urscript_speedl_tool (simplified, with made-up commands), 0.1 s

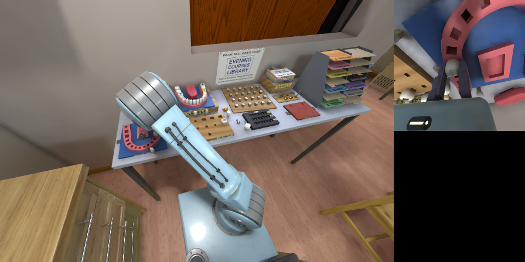R -240 570 448, -1 100 0, -100 -1 -8, 22. Base. Head -14 51. Camera 1534, 0 78 63, 100 0 0

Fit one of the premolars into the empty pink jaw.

speedl(in_tool([-0.001, 0.000, -0.006, 0.00, 0.00, 0.00]), a=5)
rq_move(195)
set_base([0.000, 0.000, 0.00])
set_head([0.00, 0.00])
